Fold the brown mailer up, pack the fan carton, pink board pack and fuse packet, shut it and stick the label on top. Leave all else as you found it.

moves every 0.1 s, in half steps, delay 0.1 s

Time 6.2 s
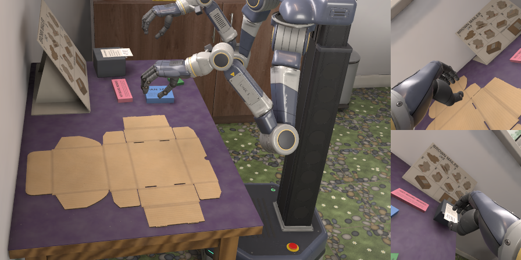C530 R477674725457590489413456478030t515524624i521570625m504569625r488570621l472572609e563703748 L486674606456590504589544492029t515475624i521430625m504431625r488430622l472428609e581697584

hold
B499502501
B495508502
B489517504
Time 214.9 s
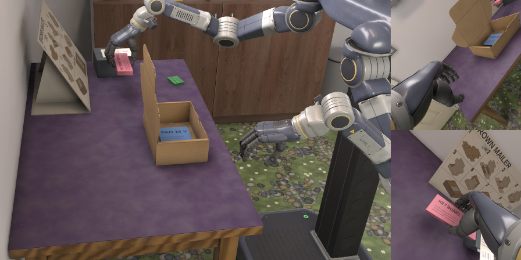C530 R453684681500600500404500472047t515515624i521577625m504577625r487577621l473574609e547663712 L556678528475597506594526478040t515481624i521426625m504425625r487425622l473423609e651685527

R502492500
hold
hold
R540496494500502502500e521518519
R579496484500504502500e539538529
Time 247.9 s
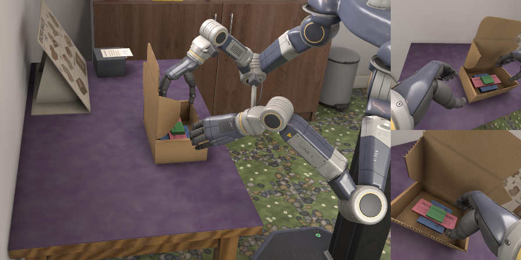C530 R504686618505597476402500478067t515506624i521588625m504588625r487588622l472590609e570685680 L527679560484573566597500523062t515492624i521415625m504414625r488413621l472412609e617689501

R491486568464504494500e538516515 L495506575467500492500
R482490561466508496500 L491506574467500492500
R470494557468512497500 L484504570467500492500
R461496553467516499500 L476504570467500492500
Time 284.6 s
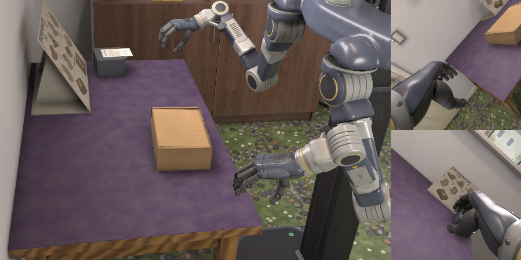C530 R492680711447582477427443464037t515520625i521573626m504572626r488571621l473573609e579695689 L552678492475597506594526478067t515494624i521412625m504413626r488412622l473410609e628694509

R451504586489516522500
R452506582491516523500t500504499i500495499m500497499
R455514568491514523500t500502500i500499500m500499500e475480519
R456524552491510523500
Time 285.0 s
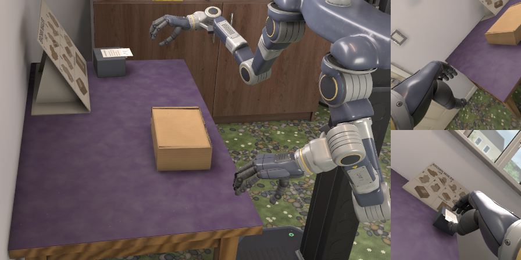C530 R481681730433570477434429476028t515525624i521567626m504568626r488568621l473570609e573691694 L552678492475597506594526478067t515494624i521412625m504413626r488412622l473410609e628694509

R461536529493506523500i500501500
R464546507493504523500
R466554495493502523500
R468552489494500521500
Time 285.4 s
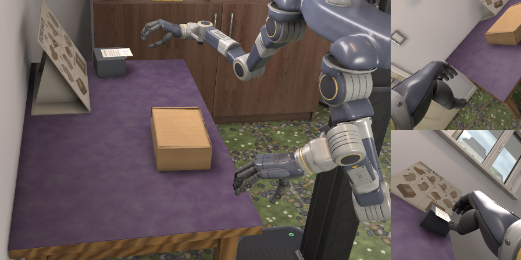C530 R471688737421556476446417484026t515526624i521567625m504567626r488568621l473570609e567688694 L552678493475597506594526478067t515494624i521412625m504413626r488412622l473410609e628694509

R481530492497500514500
R495508497
hold
hold
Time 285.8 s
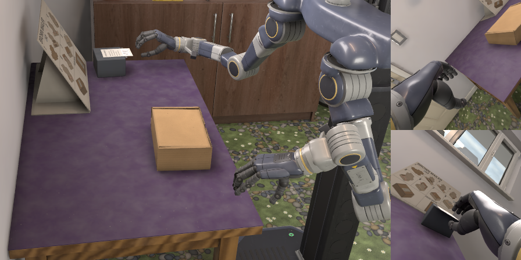C530 R466695736415547475455412487026t515526625i521567625m504567626r488568621l473570609e562688693 L552678493475597506594526478067t515494624i521412625m504413626r488412622l473410609e628694509

hold
hold
R481502494
R460506487
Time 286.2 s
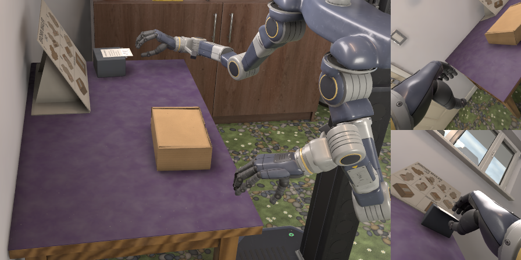C530 R466696736415547475455412487026t515526625i521567625m504567626r488568621l473570609e562688693 L552678492475597506594526478067t515494624i521412625m504413626r488412622l473410609e628694509

R452504484
R456502485
R475498493
R495498497
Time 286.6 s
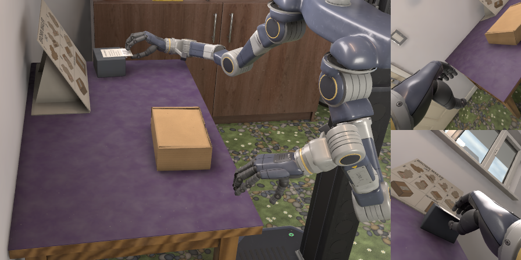C530 R456697733415547475455412487026t515526625i521567625m504567626r488568621l473570609e556684694 L552678492475597506594526478067t515494624i521412625m504413626r488412622l473410609e628694509

hold
hold
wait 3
R502496500
hold
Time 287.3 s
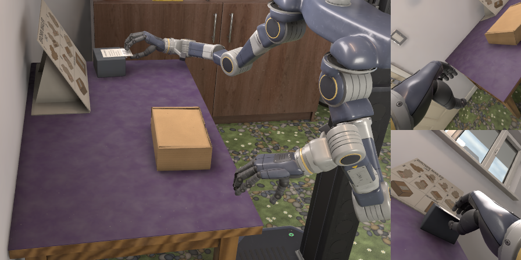C530 R455697733415547475455412487026t515526625i521567625m504567626r488568621l473570609e556684694 L552678492475597506594526478067t515494624i521412625m504413626r488412622l473410609e628694509

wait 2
Rt500506500i500495500m500494500r500495500l500495500
hold
Rt500505500i500495500m500494500r500495500l500495500
Rt500505500i500495500m500494500r500495500l500495500
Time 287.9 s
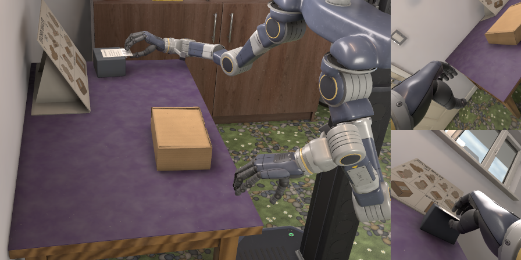C530 R455696733415547475455412487018t515530625i521563625m504563626r488564621l473566609e556684694 L552678492475597506594526478067t515494624i521412625m504413626r488412622l473410609e628694509

Rt500505500i500495500m500494500r500495500l500495500
Rt500505500i500494500m500493499r500495500l500495500
Rt500505500i500494500m500493499r500495500l500494500
Rt500505500i500494500r500495500l500494500
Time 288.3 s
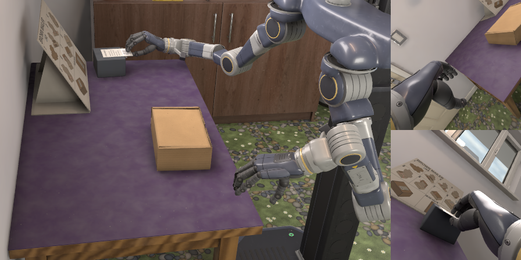C530 R455696733415547475455412487006t515536625i521557626m504555626r488558622l473560609e556684694 L552678492475597506594526478067t515494624i521412625m504413626r488412622l473410609e628694509

Rt500502500m500499500r500494500l500494500
Rt501512495i499494497m501497498r500493500l500494500
R500500498t503523489i499489494m501494496
Rt504530485i499485492m501491495r500495498
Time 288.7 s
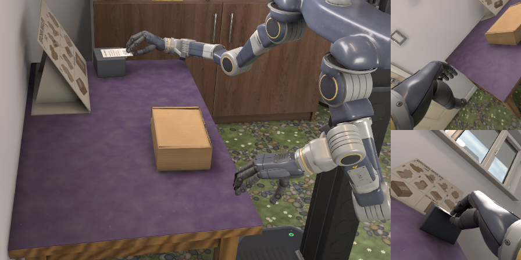C530 R456696733415547475455412487000t515538625i521553626m504553626r488551622l473553610e556684694 L552678492475597506594526478067t515494624i521412625m504413626r488412622l473410609e628694509

Rt503527486m501490495r501494497
Rt503526487
Rt503527487i495487494
Rr501495498
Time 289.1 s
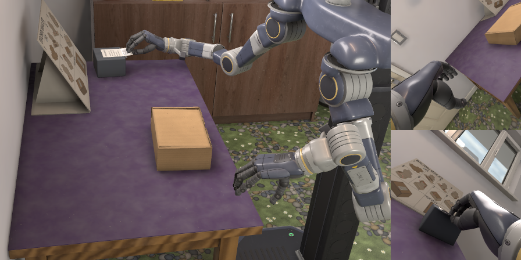C530 R455696733415546475456411487000t516541623i525551624m505552625r488550622l473550610e555684694 L552678492475597506594526478067t515494624i521412625m504413626r488412622l473410609e628694509

hold
R502504498
R502494498
R502478498
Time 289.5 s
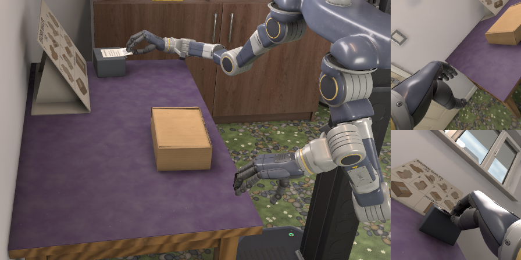C530 R455696733415546475456411486000t515541623i521552625m505552625r488551622l473550610e556684694 L552678492475597506594526478067t515494624i521412625m504413626r488412622l473410609e628694509

R504460501498498500500
R508448502497500504500r501494497
R516438503498500508500e514508501
R520434504498500512500t505524488r500499500e514506503
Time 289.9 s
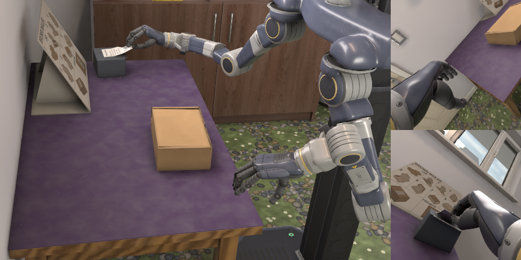C530 R456689733415546474456411487000t515542623i521552625m505552625r488546620l473550610e557685693 L552678493475597506594526478067t515494624i521412625m504413626r488412622l473410609e628694509

R523428507495500513500e510504502
R527422508495500515500e508504500
R523438505497500514500
R512468502
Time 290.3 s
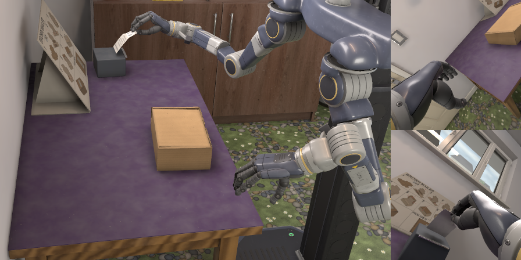C530 R460673734411537473465407490000t515542623i521552625m505552625r488545620l473550610e559686694 L552678492475597506594526478067t515494624i521412625m504413626r488412622l473410609e629694509

hold
hold
hold
R502498498 B497503499
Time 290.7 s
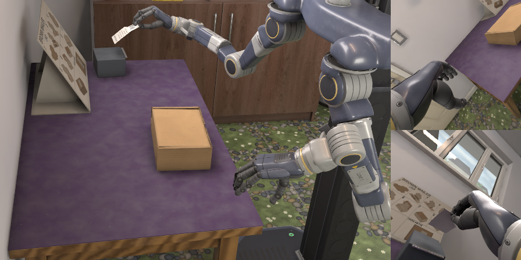C530 R461669734410534473467406490000t515542623i521552625m505552625r488545620l473550610e559686694 L552678492475597506594526478067t515494624i521412625m504413626r488412622l473410609e628694508

B489510496
B478520492
Rm500490494 B468529489
B461536487
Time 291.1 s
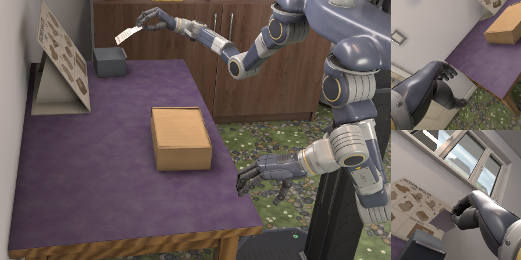C530 R467670734410534474467406491000t515542623i521552625m505552625r488545620l473550610e566686691 L555678491475597506594525476067t515494624i521412625m504413626r488412622l473410609e633694505

B459538487
B462535487
B468529489
B477521492
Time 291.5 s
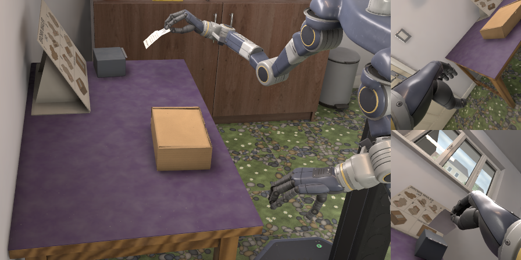C530 R494668726409534478467406491000t515542623i521552625m505552625r488545620l473550610e589686681 L573678480475596507593526473067t515494624i521412625m504413626r488412622l473410609e649694493

B489511496
hold
hold
hold
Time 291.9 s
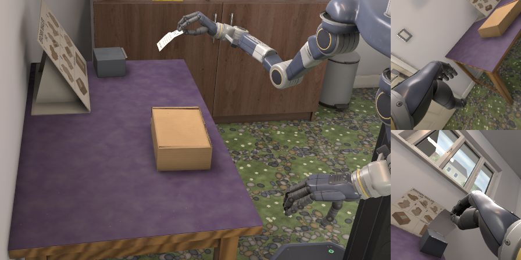C530 R503668724408534479467406492000t515542623i521552625m505552625r488545620l473550610e598686677 L578678476475596508592526472067t515494624i521412625m504413626r488412622l473410609e654694488

hold
hold
Rt506523489
hold
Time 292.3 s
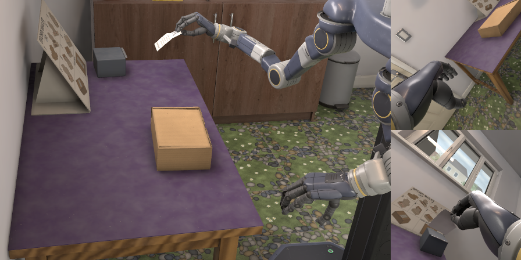C530 R502669724408534479467406492000t515542623i521552625m505552625r488545620l473550610e598686677 L577678477475597507592526472067t515494624i521412625m504413626r488412622l473410609e654694488

hold
hold
R504496454501500496500 L473498533498510498500t500497500i500502500m500502500r500501500l500501500e467504491
R507494408501500492500 L444498567495522495500t500489500i500510500m500510500r500510500l500510500e447500478
